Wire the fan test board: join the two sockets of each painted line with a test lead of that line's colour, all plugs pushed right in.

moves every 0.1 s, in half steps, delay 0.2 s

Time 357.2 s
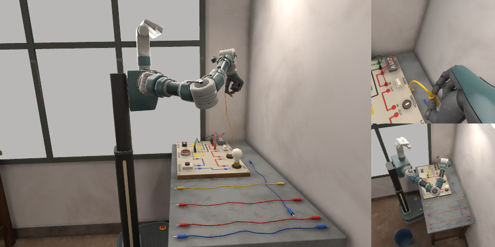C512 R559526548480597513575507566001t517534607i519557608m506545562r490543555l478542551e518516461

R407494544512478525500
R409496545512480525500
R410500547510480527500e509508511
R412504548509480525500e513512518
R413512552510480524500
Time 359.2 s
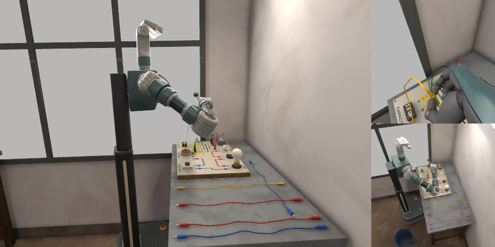C512 R520578604448574543572510569002t518534607i519557608m506546563r490543555l478542551e520552484

R478588546518520498500
R457582539521514504500e430566515
R450574529520508508500
R451568522519504510500
R468560513514502508500t502518489i503485490
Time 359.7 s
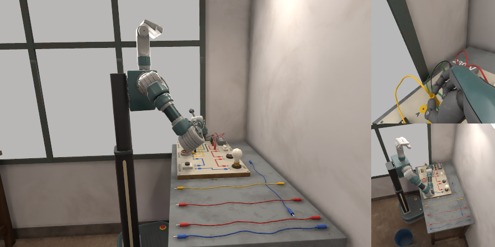C512 R516602616458567562583501555002t518534607i519557608m506546563r490543555l478542551e505571490

R482550507509500506500t501514492i502487493m500500499r500500499l500501499
R494532503t501511494i502490495
R496518501
R497508500i501490494r500500501l500500501
hold
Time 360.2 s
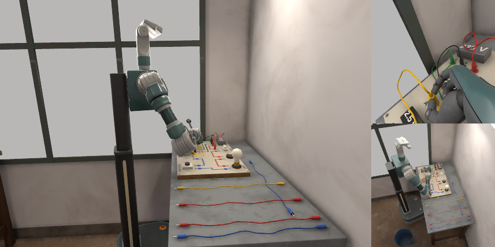C512 R510614618455559568584500555002t517534607i520557608m506546562r490543555l478543550e496578492

hold
hold
hold
R504502499
R508506497
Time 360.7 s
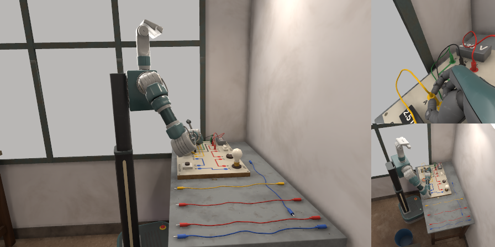C512 R510615618455559567584500555002t517534607i519557608m506546562r490543556l478543551e496578492

R507508498
R503508503
R499506507t501510495i501491495m500499501l501499500
R497506506501502499500
R499506504
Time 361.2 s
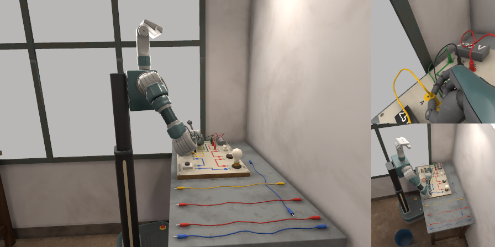C512 R511616618456559567584500555002t517534607i519557608m506546562r490543556l478543551e497577492

R499506504500500500500
R499506504
hold
R497504500
Rt501512494i502489494
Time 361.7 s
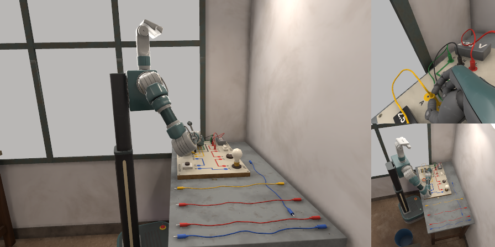C512 R511618619456559568584500554001t517534607i519557608m506545563r490543556l478542551e497578493

Rt502514493i503488493
Rt502516491i503486491
R497502500497500497500t502519489i503484489
R497502500489500492500t503520488i504482488
R497502497477500486500
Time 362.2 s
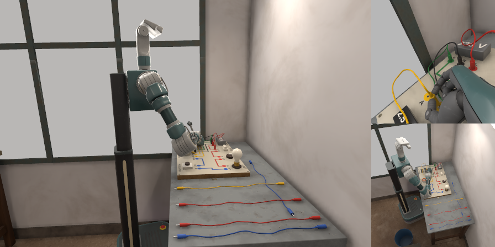C512 R511618619456559568584500554001t517534607i518557608m506545563r490543556l478542551e497578493

R500502497473500482500
R500502497473500482500t502518489i503484489
R499502499473500482500t502520488i504482488
R499502499471502481500
R497502500471502481500e510502527
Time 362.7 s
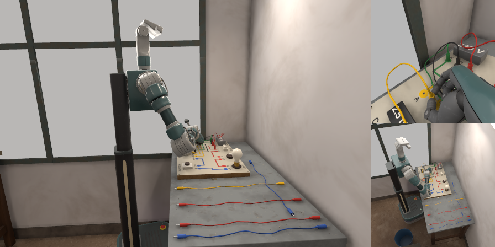C512 R512619618465576554584500555001t519534607i519557608m506545563r490543556l478542551e495580496

R497502500473500482500
R497502500471500483500
R497502500474500483500
R499502499483500489500
R499502499491500494500
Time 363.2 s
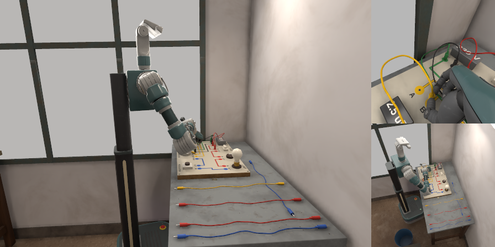C512 R512619617478592533584500554001t519534607i518557608m506545563r490543556l478542551e498580503

hold
hold
R500506497t501523485i505480485
R499510496t501525483i505478483
R499514496
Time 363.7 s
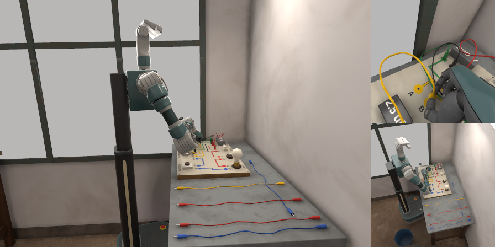C512 R512619617482594528584500554001t519534607i518557608m506545563r490543556l478542551e498581506

R499516496t502526482
R499520496
R497516497
hold
hold
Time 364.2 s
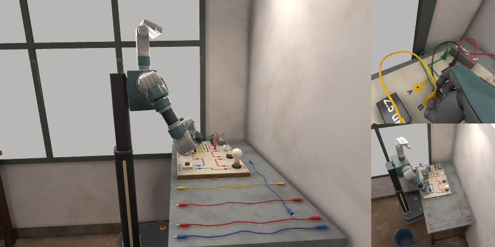C512 R513620616482594529584499554001t519535607i519557608m506545563r490543556l478542551e498581506

hold
R497508500t502523485i505479485m500500501r500500501l500500501
R499500501t500512493i502489492m500499505r500499502l501499503
Rt499500498i500502498m500498508r500499505l501498507
R499498501497498497500t499494501i499508500m500499506r500498505l500498505
R496488504481498488500t499493501i499509500
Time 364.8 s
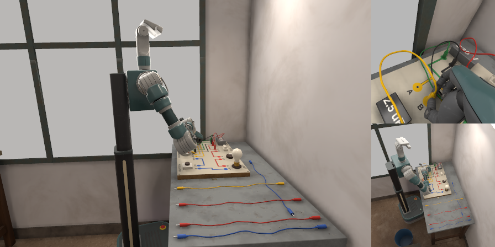C512 R513620616482594528584500554001t519535607i518557608m506544566r490543558l479541553e498581506

R493478507467500479500t499494501m500500502r500500502l500500502
R490482507471500483500t500499499i500501500m500500504r500500502
Rt500501499
Rm500501502r500500502l500500501
Rr500500502
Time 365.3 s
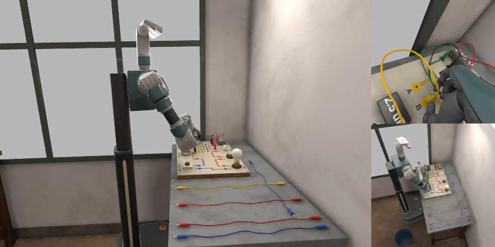C512 R512618616492599511584501555010t518529606i518565607m506543573r490541563l478539558e500581514

R499500501
Rt500502500i500497500r500499502
R499500504501500499500t500504500i501495500
R500500503t500504500
R500502503501498499500t500503500i501495500
R499502501t500502500i500495500
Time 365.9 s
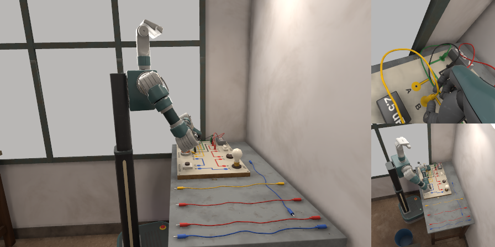C512 R513618616492599511584501555007t518531606i518562608m506544574r490540566l478539559e500581514

Rt500502500i500495500
Rt500497500i500495500
Rt500503498i501496498r500500499
Ri501496498m500500499r500500498l501500499
Rt500506498m500500498
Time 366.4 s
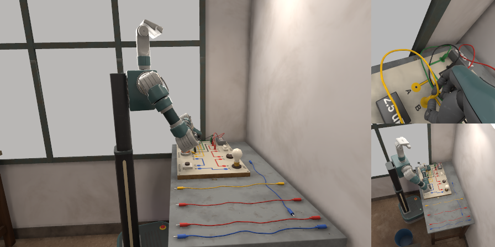C512 R513618616493599512583500556002t518533607i519556608m506544574r490540566l478539559e500580514

Rt501506497i501495497m500500497r500500498l500500498
Rt501507497i501494497r500500498
Ri501493496m500500498
Rt500508496i501492496r500501498l500500499
hold
Rt501509495i502491495m500500499
R497504500
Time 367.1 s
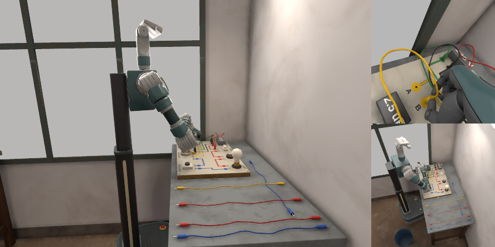C512 R513618616492599512583500556001t518534607i519556608m507544570r490541562l478539557e500580514

R496508501t501511495i501490494m500500499l501501499
R494512500
R493514499t501512494i501488493m500500499r499500499
R493518499
R494520500
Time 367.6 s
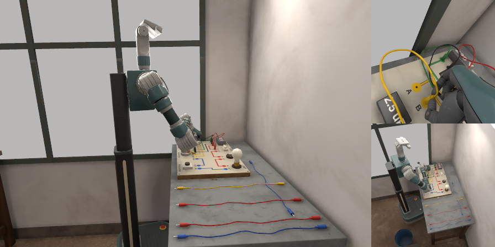C512 R513618616493599512583499556001t517534606i518556608m507544569r490541562l479540556e500581514

R496520499t502513494m500500499r500500499l500500499
R499522496
Rt503514493i494489494m500500499
hold
R499514499497502500500t504514493i496487492m500500499r500501499l500500499
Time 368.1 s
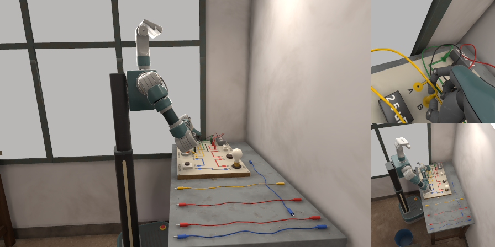C512 R512619616493599513583499556000t516535605i527555607m507544568r490541560l478540555e499581514

Ri498485490
hold
Rt504515492i503483489m500500499r500500499
Rt504516491i502488492
R506504494t503516492i501489493
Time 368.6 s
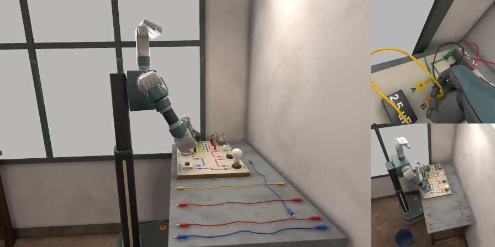C512 R511621617492599512583500556000t516537605i520550605m506544566r490542559l478540554e499581514

R504500499t501507497i500498498m500499503r500500502l501500502e507496501
R501498501t500497501i498509501m500498505l501499504
Rt500491502i498515502m500500508r500499506l500499503
R503496497t500490502i498515502
R506492494497500500500i498513502m500501507r500498503l500500502
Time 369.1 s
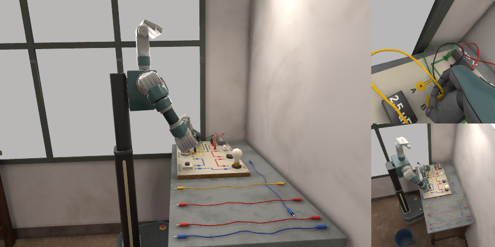C512 R511620617492599512583500555000t518538605i519553606m506543567r490542561l479540556e499581515

R503488497i499505500r500500502
R499490499i500499500m500500501r500500501
Rl501500501
hold
Rt500501500
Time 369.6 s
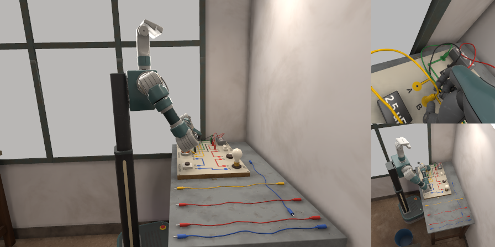C512 R512618616492599511583501555011t518529607i517566608m506544575r490540566l478539559e500580515

Rt500505500i501496500
R499496504i501495500
R499494504501498499500i501495500
Ri500495500
Rt500501500i500495500
Rt500502500i500495500
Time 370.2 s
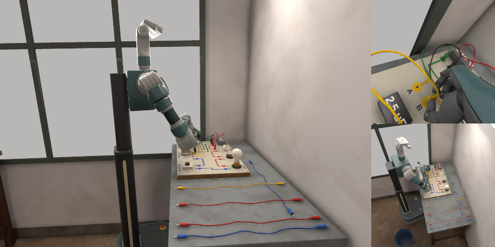C512 R512618617492599511583500556004t518533607i519561608m506544575r490540566l479539559e500580515

Rt500503500i501495500
Rt500503500i501497500
Rt500507496i501493496m500500498r500500499
Rt502517489i503484489m500500497r500500497l500500498
Rt503525482i505477482m500500497
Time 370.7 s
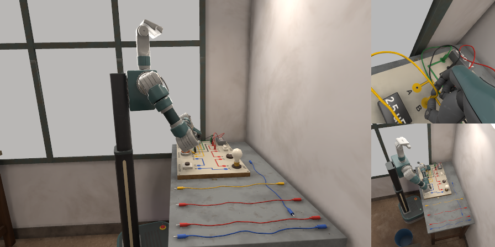C512 R512617617493599511583500556000t518535608i519555609m506543575r490540566l479539559e500580515

Rm500500497r500500497l501500497
Rt503526481m500500497r500500497
Ri505476481m500500497r500500497l501501498
R497506500499502499500m500500497r500500497l500500498
R496510499
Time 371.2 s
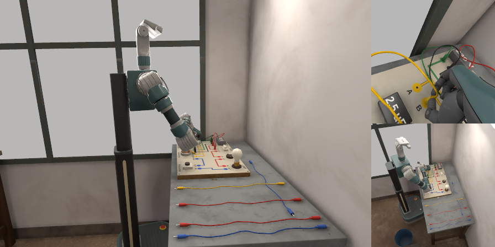C512 R512617617492599511583500556000t518535608i519555609m507544570r490540562l479539556e500580515

R496514496m500500497r500501497l500500498
R496516496
R496520496m500500497l500501498
R497524497i505476481r499501498
R497526497
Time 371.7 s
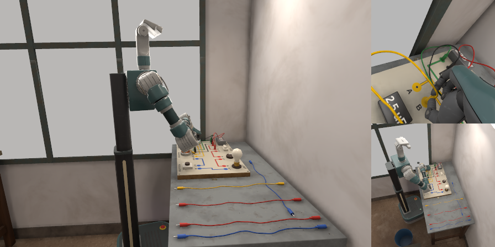C512 R512617616493599512583499555000t518535608i519555608m507544565r490541558l479540553e500580515

R499528496m500501499r500501499l500501499
hold
hold
hold
hold
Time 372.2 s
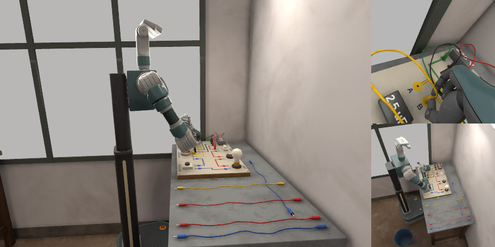C512 R512619616493599512583499555000t518534607i519555607m507545563r490542556l478541551e500581514

R499508499t503527481i505477483r499501500
R499500501t502520488i503484489m500500502r500500501l500499501
R500498500t501508495i501498497m500499507r500499503l500499503
R500498500t500496498i499509500m500499509r500498508l500499505
R501492496t499494499i498511500r500499505l501499504
R506484491i498510501m500500505
R508472483499498499500i499504500r500500502l500500502
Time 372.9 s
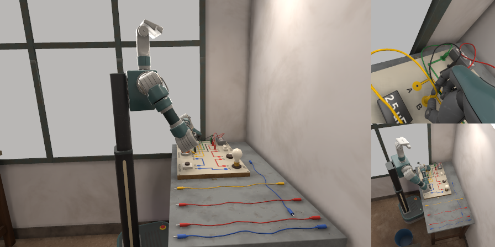C512 R512619616493599510583500555000t518535606i519556607m507544570r490541560l478540554e500581515

R514460474499494496500t500499500i499500500l500500502e525480477
R521450461496486487500t500501500i500499500r500500502e536472466
R523448447490478479500t500501500r500500502l500500502e542464454
R529452433483470469500e543456441
R531460425477464461500e541448429
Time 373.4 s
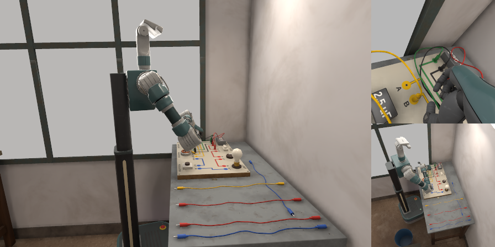C512 R516610610497600509581497559010t517529607i517565608m507543574r490540565l478540558e505577509

R534476419474460455500l501499501e533444423
R536488417470458454500e524442420
R536498420467460454500e516446423
R533504423467464454500e507450432
R527510435468470458500
